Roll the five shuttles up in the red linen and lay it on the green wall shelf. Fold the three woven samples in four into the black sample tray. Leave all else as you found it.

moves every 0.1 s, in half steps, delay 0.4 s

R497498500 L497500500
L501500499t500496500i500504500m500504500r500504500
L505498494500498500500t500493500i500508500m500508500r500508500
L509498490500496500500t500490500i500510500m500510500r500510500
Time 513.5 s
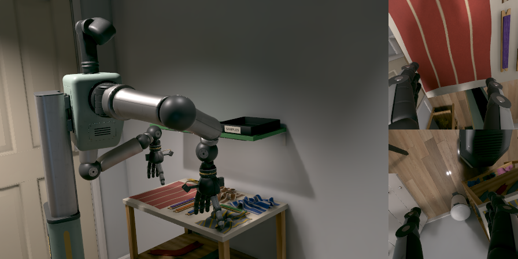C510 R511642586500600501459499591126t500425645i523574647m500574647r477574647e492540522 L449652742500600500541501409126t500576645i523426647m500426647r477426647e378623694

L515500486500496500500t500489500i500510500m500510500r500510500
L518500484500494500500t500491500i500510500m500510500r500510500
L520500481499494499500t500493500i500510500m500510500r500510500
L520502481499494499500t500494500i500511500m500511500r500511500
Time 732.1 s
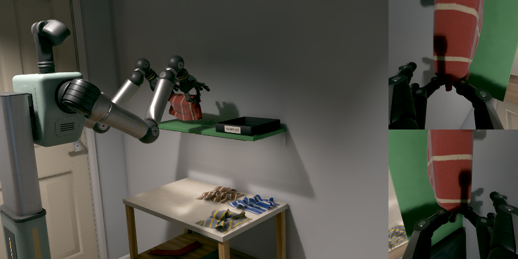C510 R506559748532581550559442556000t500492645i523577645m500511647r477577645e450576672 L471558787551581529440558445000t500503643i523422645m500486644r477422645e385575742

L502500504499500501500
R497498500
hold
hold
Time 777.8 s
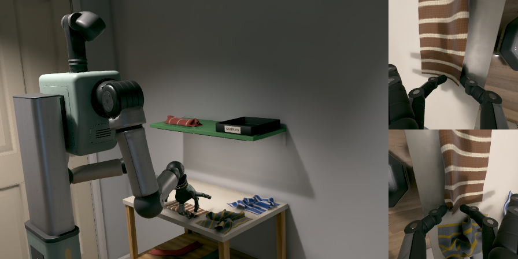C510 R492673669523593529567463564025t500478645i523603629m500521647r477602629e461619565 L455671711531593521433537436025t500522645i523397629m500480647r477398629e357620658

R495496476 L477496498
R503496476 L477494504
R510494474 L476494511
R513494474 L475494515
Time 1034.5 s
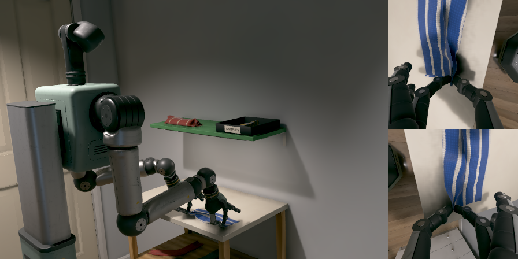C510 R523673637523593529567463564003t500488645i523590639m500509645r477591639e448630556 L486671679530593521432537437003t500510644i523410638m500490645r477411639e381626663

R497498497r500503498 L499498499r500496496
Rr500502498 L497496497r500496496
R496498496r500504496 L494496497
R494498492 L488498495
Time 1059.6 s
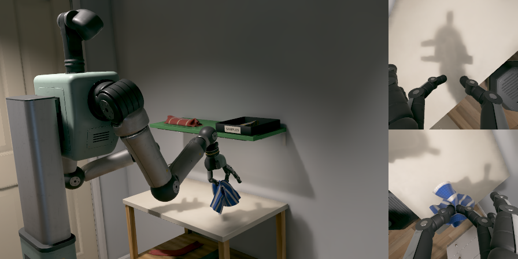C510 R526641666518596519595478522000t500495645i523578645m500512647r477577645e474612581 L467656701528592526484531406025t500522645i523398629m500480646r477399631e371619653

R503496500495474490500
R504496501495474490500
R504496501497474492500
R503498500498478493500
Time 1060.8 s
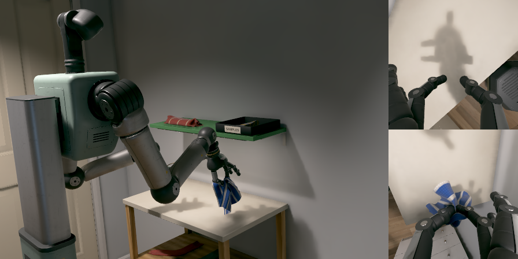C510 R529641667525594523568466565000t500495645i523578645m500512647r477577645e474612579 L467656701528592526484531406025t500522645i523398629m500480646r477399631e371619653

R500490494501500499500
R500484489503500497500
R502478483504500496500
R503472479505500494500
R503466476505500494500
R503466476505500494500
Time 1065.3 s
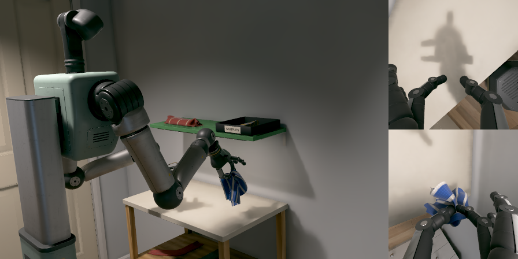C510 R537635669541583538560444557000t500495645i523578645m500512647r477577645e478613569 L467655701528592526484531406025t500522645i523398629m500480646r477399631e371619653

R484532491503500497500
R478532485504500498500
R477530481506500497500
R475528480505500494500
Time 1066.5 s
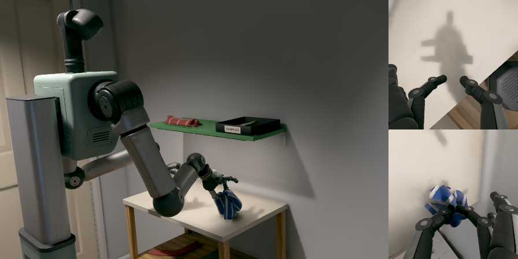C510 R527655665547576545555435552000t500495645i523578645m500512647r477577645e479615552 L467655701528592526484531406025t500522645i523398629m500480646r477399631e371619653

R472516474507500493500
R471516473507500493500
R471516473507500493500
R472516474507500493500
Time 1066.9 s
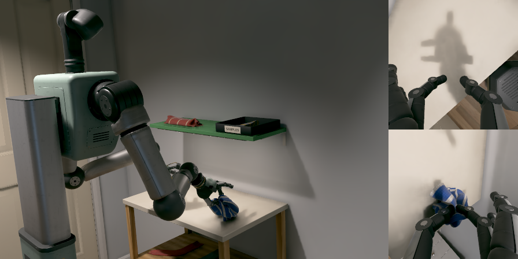C510 R521659660551571548552430549000t500495645i523578645m500512647r477577645e479614544 L467655701528592526484531406025t500522645i523398629m500480646r477399631e371619653

R472516474507500493500
R472514474507500493500
R469514474507500493500
R471516476508500491500
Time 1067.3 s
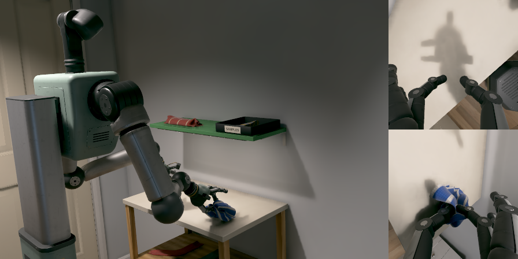C510 R515662654555566552548425545000t500495645i523578645m500512647r477577645e478614538 L467655701528592526484531406025t500522645i523398629m500480646r477399631e371619653

R471518473508500491500
R471518473510500490500
R472520474511500488500
R475518477511500488500
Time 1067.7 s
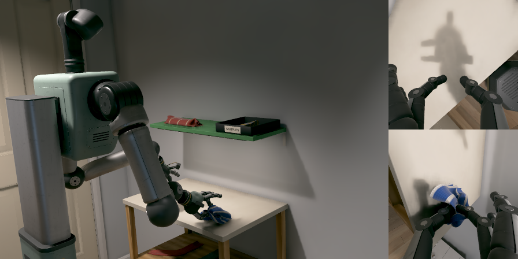C510 R509666649558560555543420541000t500495645i523578645m500512647r477577645e474614533 L467655701528592526484531406025t500522645i523398629m500480646r477399631e371619654

R477514478512500490500
R479514481514500488500
R481514482512500487500e486504501
R481514485512500487500
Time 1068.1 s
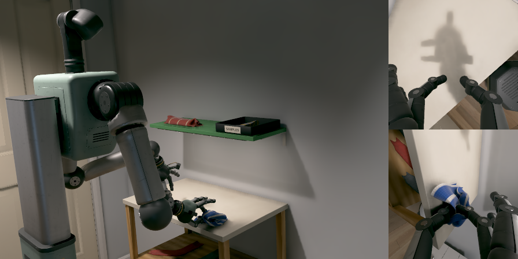C510 R503670643563551559536414535000t500495645i523578645m500512647r477577645e469614529 L467655701528592526484531406025t500522645i523398629m500480646r477399631e371619654

R485514486512500487500
R487514488512500487500
R490512490511500488500
R490512493508500491500
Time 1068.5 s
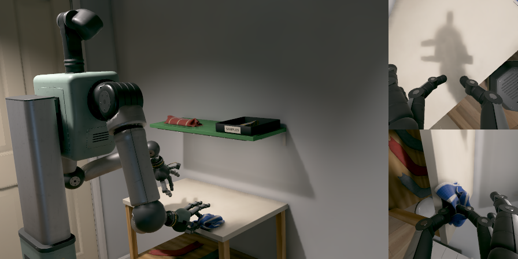C510 R499673639567539563528408527000t500495645i523578645m500512647r477577645e465615528 L467655701528592526484531406025t500522645i523398629m500480646r477399631e371619654

R493508493507500493500
R496504496
R499502499503500497500
R499500499
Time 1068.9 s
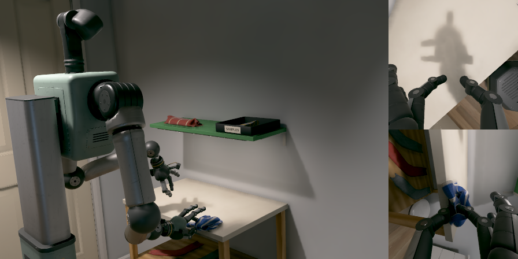C510 R497676637570527566519404519000t500495645i523578645m500512647r477577645e461616530 L467655701528592526484531406025t500522645i523398629m500480646r477399631e371619654

hold
hold
R500486500499500501500 L500496494498500496500t500503500m500497500
R503472503 L501496493497500492500t500506500m500493500
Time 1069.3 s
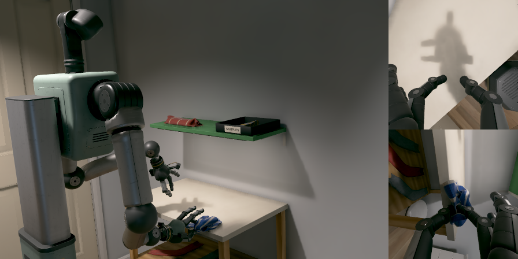C510 R496677636571523567516403516000t500495645i523578645m500512647r477577645e459617531 L467655701528592526484531406025t500522645i523398629m500480646r477399631e371619654

R506458505497498503500 L502494489494500486500t500507500m500493500
R507450507496496504500 L504492484494500483500
R512440511490494507500 L505492480494502480500e498504458
R513436515485490513500 L505492480492502479500e502502450
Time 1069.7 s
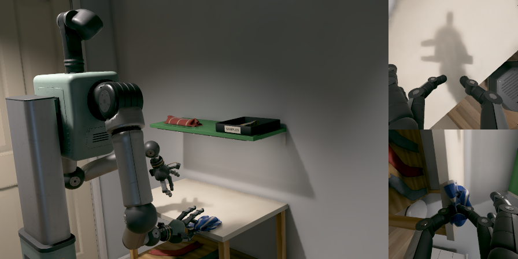C510 R496675637571524567517403517000t500495645i523578645m500512647r477577645e460616530 L468655701530592525485531406027t500523645i523398629m500478646r477399631e371619651

R515434519484488515500 L505492483491500478500
R518432522484486515500e565474486 L506490481492500476500
R518436522484486515500 L505490480492502476500
R516442523482486513500 L504492481492502479500
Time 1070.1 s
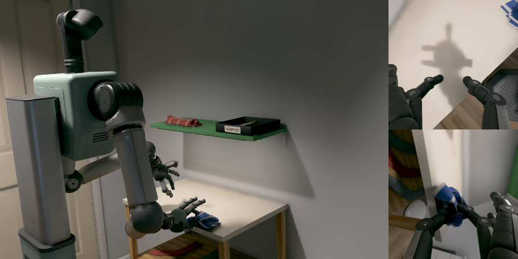C510 R499664639567531568521405523000t500495645i523578645m500512647r477577645e469613524 L469654697542589520488528405039t500529645i523398629m500473646r477399631e371620641

R515446522481482512500 L505492483492500479500e505498472
R513450521479480511500 L505492483492500479500e486500492
R513456521481480509500 L505492483492500479500e488500492
R511460521483482509500e564462508 L504492484492502479500
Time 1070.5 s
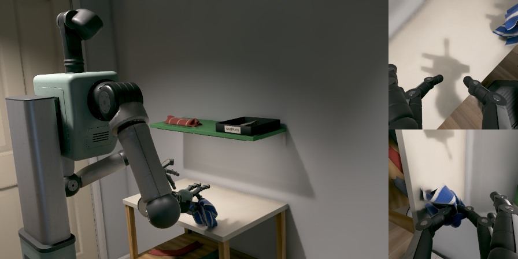C510 R502650644555547569529412537000t500495645i523578645m500512647r477577645e481608522 L471652693557581514491523403040t500529645i523398629m500472646r477399631e375619628

R508466518483484509500e559466516 L502494486494502480500
R510470515485484508500e546476527 L502494486494500483500e482500499
R509476514486486506500e534488537 L502494489494500486500e474502511
R506476517485486508500e532494554 L502494489495502485500e479500505
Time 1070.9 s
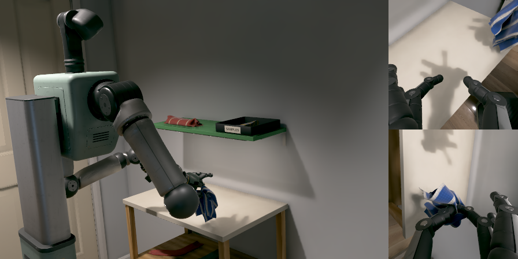C510 R505640650541561568529421553000t500495645i523578645m500512647r477577645e496600523 L473650690569572510495518402040t500529645i523398629m500472646r477399631e372619625

R509472519483484509500e537492575 L501496487494502483500e488498495
R512472519481482509500e543482586 L502494486494500483500e494498489
R512470522481480509500e552466594 L505494483494500480500e495498485
R514466526479480508500e559448596 L505494483492500479500
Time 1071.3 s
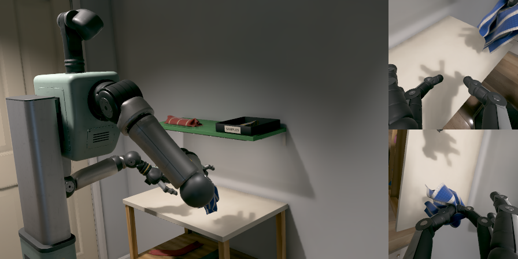C510 R508634653531570565526428564000t500495645i523578645m500512647r477577645e504596530 L474649686577563506496515401040t500529645i523398629m500472646r477399631e368619625

R515462533478476506500e559436593 L504492481491502478500
R514462538479474505500e548432583 L505490483492502476500
R511466535483476503500e538436568 L505494480492500476500
R510472531487480502500e529442554 L505494480492500479500
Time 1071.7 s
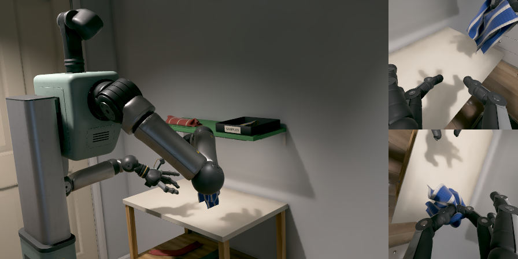C510 R510628659518579559521438576000t500495645i523578645m500512647r477577645e515589549 L475648683585553503497510401040t500529645i523398629m500472646r477399631e367619622

R506478522490486502500e520456540 L505492483494502480500
R505484515494490500500e512468528 L505492486494502483500e492502506
R502492507497494500500e506484514 L502496489495500487500e483502509
Re503494506 L500498492497500492500e485502510
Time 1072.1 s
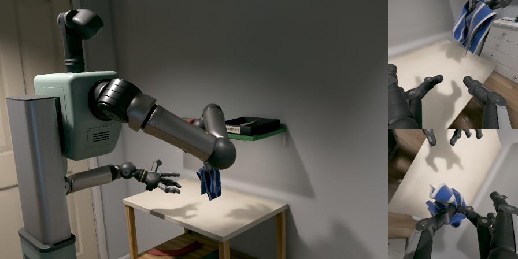C510 R513620667505586550508450586000t500495645i523578645m500512647r477577645e524575564 L477646679593537499498504400040t500529645i523398629m500472646r477399631e366618619

L498498496
L499498499500500497500
hold
hold
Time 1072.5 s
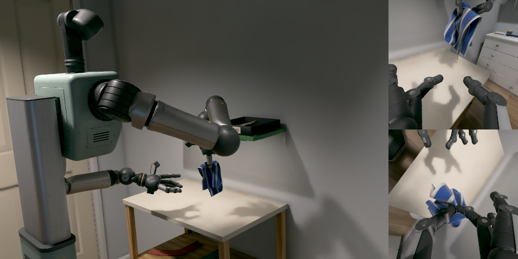C510 R515618670501588547502453588000t500495645i523578645m500512647r477577645e526571567 L479645676596527498497501400040t500529645i523398629m500472646r477399631e364618620

hold
hold
R497498500
hold
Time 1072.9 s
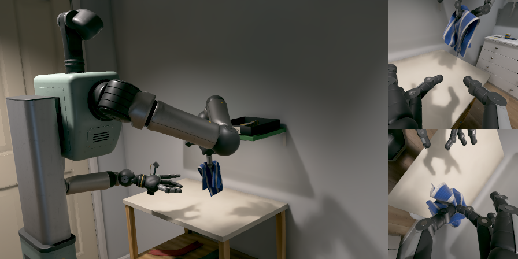C510 R515618670501588547502453588000t500495645i523578645m500512647r477577645e526571567 L479645676597525497497500400040t500529645i523398629m500472646r477399631e363618620

hold
R497498500
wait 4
Le488502513
Le466502531
Le451502544
Le449500549
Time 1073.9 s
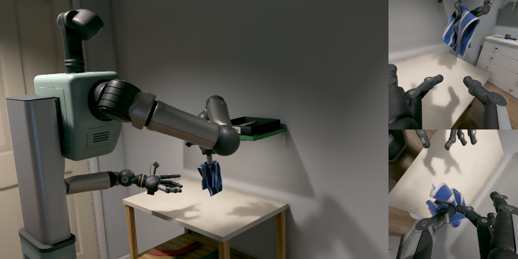C510 R514618670501588547502453588000t500495645i523578645m500512647r477577645e526571567 L479645676597525497497500400040t500529645i523398629m500472646r477399631e363618620

Le452498551
Le454496555
L499498499500500500500e460494555
Le464492557
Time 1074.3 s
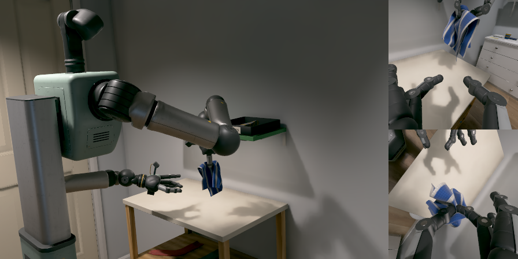C510 R514618670501588547502453588000t500495645i523578645m500512647r477577645e525571567 L479645676597525497497500400040t500529645i523398629m500472646r477399631e354618628

L500496494500498500500e480494530
L505492488500494500500e497500497
L514488483500492500500e509504473
L518486478500490500500e514504464
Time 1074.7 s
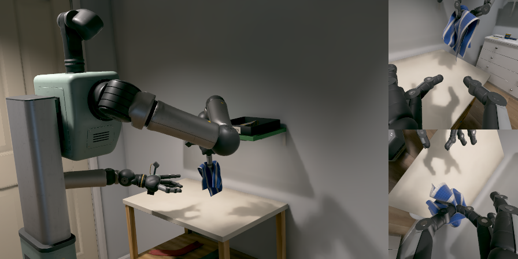C510 R514618670501588547502453588000t500495645i523578645m500512647r477577645e525571567 L479645676597525497497500400040t500529645i523398629m500472646r477399631e344617640

L519486477500486500500e510500466
L519486474500486500500e511500464
L519486477500486500500e517500456
L519488477500484500500e522500450
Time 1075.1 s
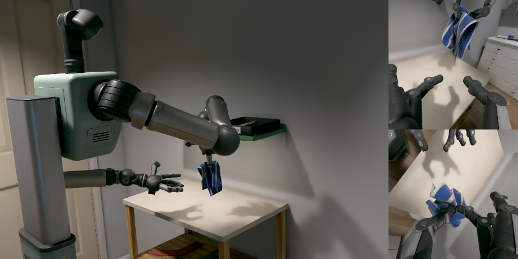C510 R514618670501588547502453588000t500495645i523578645m500512647r477577645e526571567 L481643673597526502503500400040t500529645i523398629m500472646r477399631e345617636

L519490477500484500500e522498450
L518490478501486499500e524496451
L516492480501486499500
L515494481500486500500
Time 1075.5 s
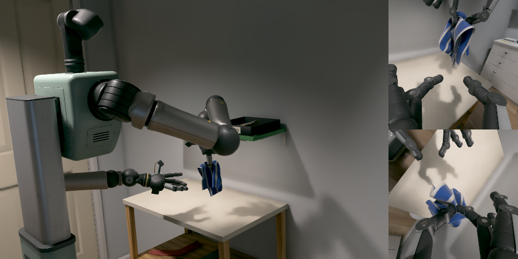C510 R514618670501588547502453588000t500495645i523578645m500512647r477577645e525571567 L486640668596526513514500401040t500529645i523398629m500472646r477399631e348617626

L514496485500484500500
L514498485500484500500
L514498488500490500500
L515498492500494500500e517504499
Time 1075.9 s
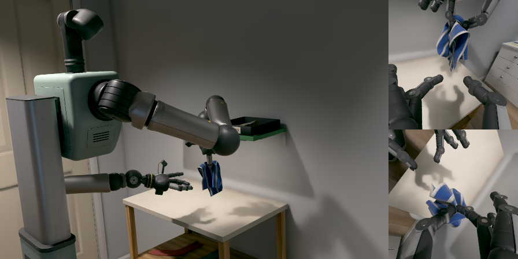C510 R515618670501588547502453588000t500495645i523578645m500512647r477577645e525571567 L490639664594525524524500403040t500529645i523398629m500472646r477399631e353616616

L520504502e515512525
L524506512e524512530
L529508516e531510523
L529508513e533508517
